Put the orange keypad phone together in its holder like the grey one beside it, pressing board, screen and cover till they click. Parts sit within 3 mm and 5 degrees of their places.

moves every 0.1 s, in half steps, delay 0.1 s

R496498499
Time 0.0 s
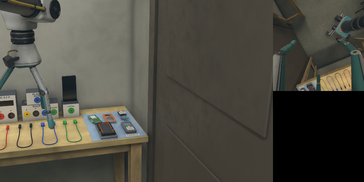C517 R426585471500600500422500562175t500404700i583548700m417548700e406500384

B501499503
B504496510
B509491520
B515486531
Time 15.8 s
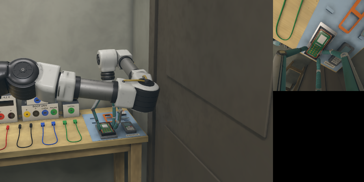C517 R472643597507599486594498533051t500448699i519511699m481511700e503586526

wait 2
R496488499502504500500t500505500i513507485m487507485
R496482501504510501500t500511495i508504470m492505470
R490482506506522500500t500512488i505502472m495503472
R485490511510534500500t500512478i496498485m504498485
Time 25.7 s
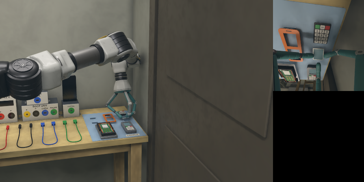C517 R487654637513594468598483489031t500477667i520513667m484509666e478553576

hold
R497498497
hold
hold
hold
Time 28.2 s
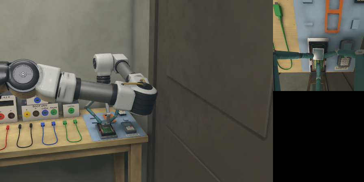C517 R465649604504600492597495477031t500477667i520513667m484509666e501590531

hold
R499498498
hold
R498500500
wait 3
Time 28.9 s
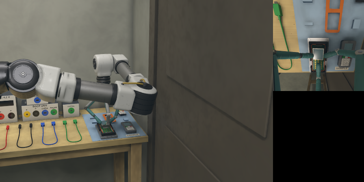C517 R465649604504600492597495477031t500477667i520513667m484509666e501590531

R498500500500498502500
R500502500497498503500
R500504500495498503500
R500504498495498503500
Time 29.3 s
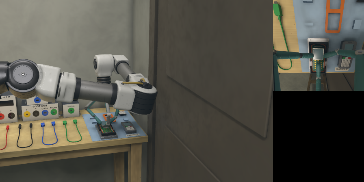C517 R465650605502599490597496478031t500477667i520513667m484509666e501589531

R499504498
R499504498
R499504498
R499504498
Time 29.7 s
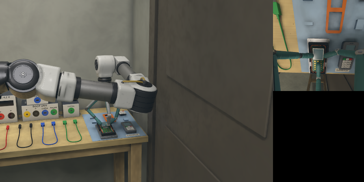C517 R465651604502599489598496479031t500477667i520513667m484509666e501589532

hold
hold
hold
Rt500503499i498496499
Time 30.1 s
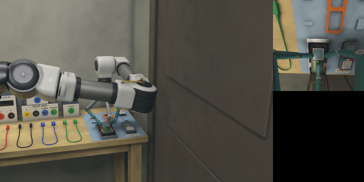C517 R465651604502599489598496479031t500477667i520513667m484509666e501589532

Rt500501500i499499500
Rt500499500i501500500
Rt500498500i501501500m499501500
Rt500497500i502501500m498501500
Rt500497500i503502500m497502500
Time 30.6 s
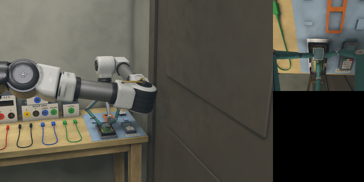C517 R465651604502599489598496479034t500474667i521513667m483510666e501589532

Ri504502500m497502500
hold
Ri503502501
R499494498
R499490498
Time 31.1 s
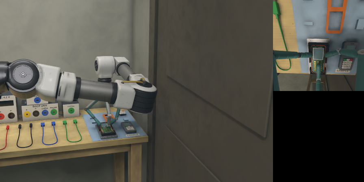C517 R465651604502599489598496479040t500473667i524515667m480512666e501589532

R499484498
R499482498i499499500m497501500
R499484498i499498500m496502501
hold
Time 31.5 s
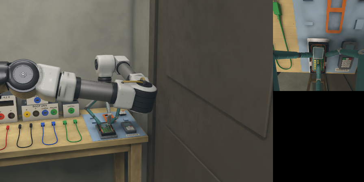C517 R465650604502599489598496479041t500473667i525515668m479512666e501589532

hold
hold
Rt500503500i497498499m502499500
Rt500508500i493496499m507496500
Rt500512500i490494500m510494500
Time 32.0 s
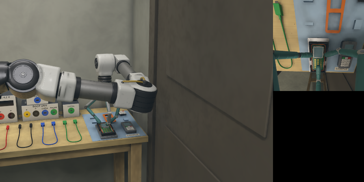C517 R465649604502599489598496479039t500475667i523513667m478513667e501589532

Rt500503499i496498499m503498499
Rt500512493i485491492m514492492
Rt500503500i497498500m503498500
Rt500507497i492496497m508496497
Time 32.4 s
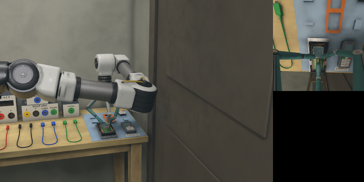C517 R465649604502599489598496479009t500488663i509505663m491505663e501589532

Rt500515492i484491491m517491491
R498498500t500497503i503502503m497502503
R495498505508500500500
R493500511514502501500t500492505
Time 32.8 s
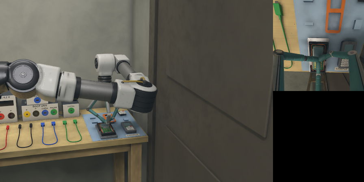C517 R465649604502599489598496479004t500490665i507504665m493504664e501589532

R492502515518502502500
R493504513518502502500
R493506511
R494510507
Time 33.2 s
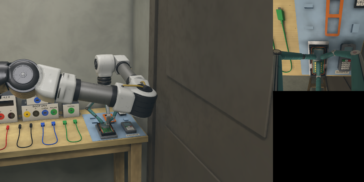C517 R464650608500600498597499478015t500486667i512507667m488507667e501594529

R495512503
R498512501
R498510500
R500512498
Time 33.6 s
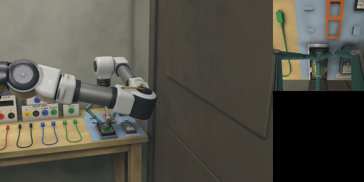C517 R463652609500600500597500478015t500486667i512507667m488507667e501594529

R500514498i501500500
R500518498t500498502m499500501
Ri501500501
R500514498t500498503i501500502
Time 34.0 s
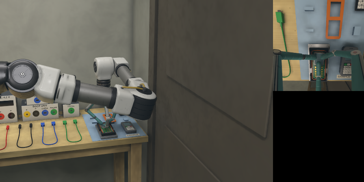C517 R463653609500600500597500478014t500487665i512507666m488507666e501594529

R502508499t500497504
R502500499i502500502m498500502
R502486499t500496505m498500503
R500474498i502500502
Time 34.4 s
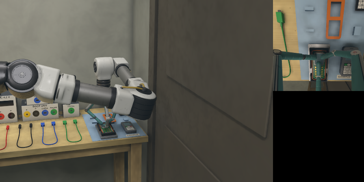C517 R463652609500600500597500478015t500487666i512507667m488507667e501594529

R499474498i500500501
Rt500500499i499500500m501500499
Rt500501498i499500499
Rt500502498
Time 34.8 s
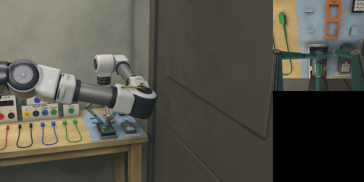C517 R463649609500600500597500477018t500484669i513507668m487507668e501593529

hold
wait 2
R502490507t500498500i502501500m498501500
R506486518500496500500t500492500i507504500m493504500
R514486543502484500500t500487500i511507500m489506500
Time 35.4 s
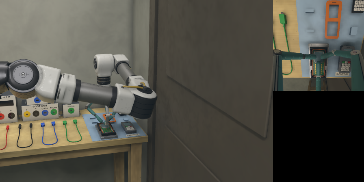C517 R464649609500600500597500478019t500484668i514508668m486508668e501592531

R521492565502468499500
R528494587504446499500
R533496601505430497500
R535496606505418497500
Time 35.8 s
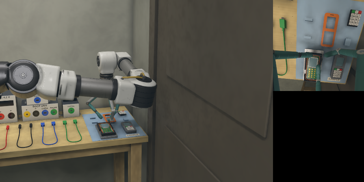C517 R467648621500600500600500498042t500472668i524514668m476513668e501578539

R537496606507414496500
R537494606507412496500e458382586
R537496606507414496500e449414588
R534496603505424495500e445442587
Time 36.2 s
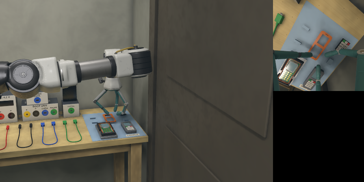C517 R473647639501600503589497546043t500472668i524514668m476513668e495556553

R530500596505440495500e446468583
R523502582505462497500
R519510565
R515516549
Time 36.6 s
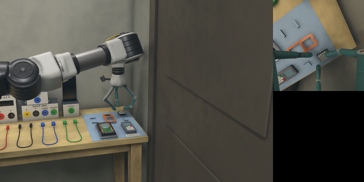C517 R478648656502600505570495572043t500472668i524514668m476513668e486551566

R512520534
R506514518
hold
R498498500
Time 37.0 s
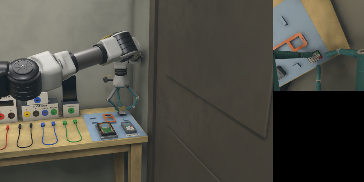C517 R480651662502600506569495573043t500472668i524514668m476513668e483552571

hold
hold
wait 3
R500494494
hold
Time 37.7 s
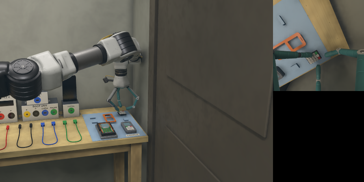C517 R480651662502600506569494573043t500472668i524514668m476513668e483552571

hold
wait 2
R496502491
R493506488
R493512488
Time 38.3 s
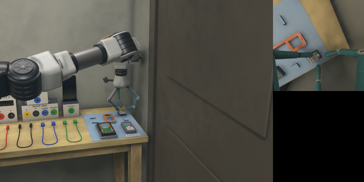C517 R480652662502600506569494572043t500472668i524514668m476513668e483552570

R496512491
R498510493
R497506495
R497502495
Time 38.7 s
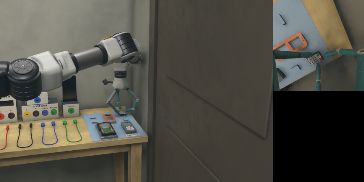C517 R480654661502600506569494572043t500472668i524514668m476513668e483553570

hold
hold
hold
Rt500503500i497498500m503499500
Rt500506500i496497500m505498500
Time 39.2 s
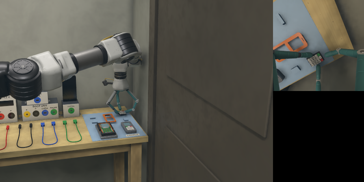C517 R480655660502600506569494572042t500472668i524514668m476513668e483553570

Ri496497500
Rt500502499i497498499m503498499
Rt500503498i497498498m504497497
hold
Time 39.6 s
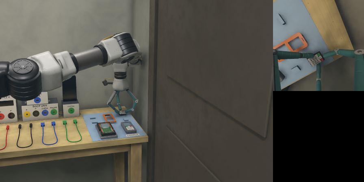C517 R480655660502600506569494572033t500477668i519511667m480512668e483553570

Rt500504498i497499499m504496498
hold
hold
R499482496
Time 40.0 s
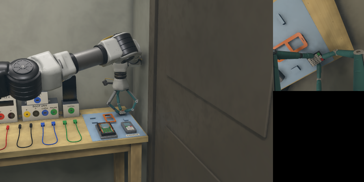C517 R480655660502600506569494572030t500478667i516510666m481513667e483553570

R497470495
R497460489
R495460480
R491468469
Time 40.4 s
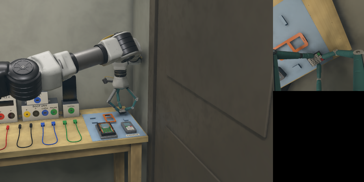C517 R479650660502600506569494573030t500478667i516509666m481513668e485551568

R490474458
R485484443
R485488428
R480494406498500501500
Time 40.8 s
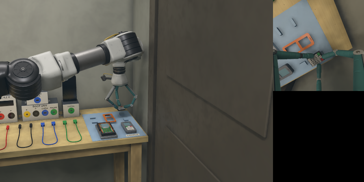C517 R478647653502600507569494572030t500478667i516509666m481513668e490552560

R476494391
R471496377m503494498
R466496372498500501500e543682393
R467496370e518694402
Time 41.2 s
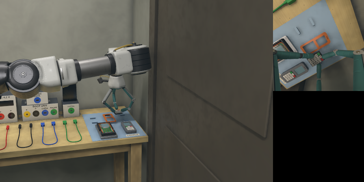C517 R475646635501600506569495573030t500477667i516509666m481513668e500573542

R471494369498500501500e500662407
R476492374e496616410
R478494381e499570415
R480500398e502534424
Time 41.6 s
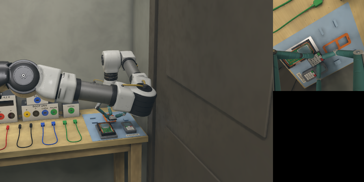C517 R470646615500600507568495573030t500477667i516509666m480513668e500597527

R484504416e504514435
R487510437e505500448
R489514454e506490458
R493512471e507484471
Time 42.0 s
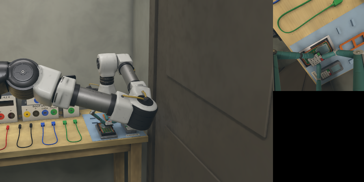C517 R467647601500600506569495573030t500477667i516509666m480513668e501598517

Re503490486
hold
hold
hold
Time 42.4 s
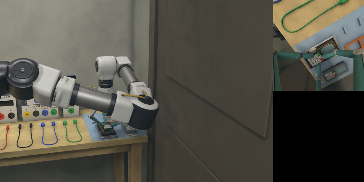C517 R467649599500600506568496573030t500477667i516509666m480513668e502597515

hold
hold
R498498500
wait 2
R498498500
hold
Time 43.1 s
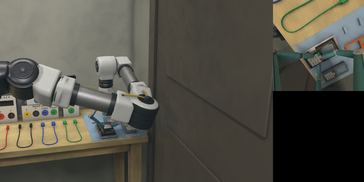C517 R467649599500600505568496573030t500477667i516509666m480513668e502597515

hold
R499500498501502502500
R499504496503504503500
R501506496505506503500
R501506496505506503500
R499506498
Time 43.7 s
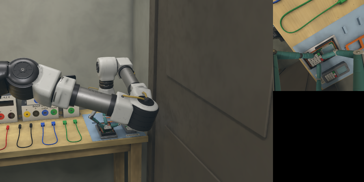C517 R467650599498600507570496571030t500477667i516509666m480513668e501599513

R499506498
hold
R499504498
hold
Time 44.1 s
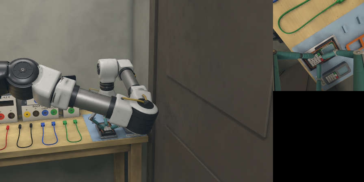C517 R467651599498600508571496570030t500477667i516509666m480513668e501599512

hold
hold
hold
Rt500502500m502497499
Rt500501500m501500500
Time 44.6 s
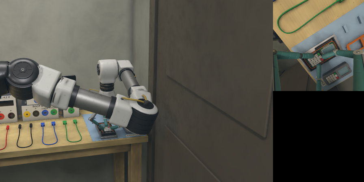C517 R467652599498600508571496570030t500477667i516509666m481513668e501599512

Rt500499500i501501500m499501500
Rt500498500i502501500m498501500
Rt500497500i503501500m497501500
Rt500496500i506503501m496501500
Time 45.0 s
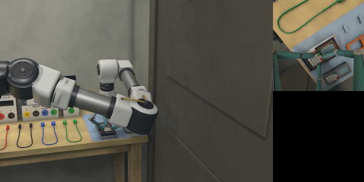C517 R467652599498600508571496570033t500476667i517510666m479513668e501599512

hold
Ri504503501
R499494498i502501501
R499490498
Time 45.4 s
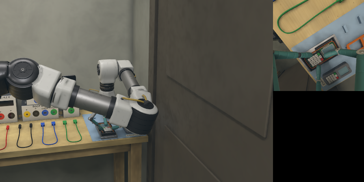C517 R467652599498600508571496570042t500472667i523513667m476514668e501599512

R499484498
R499478498
R499478498
hold
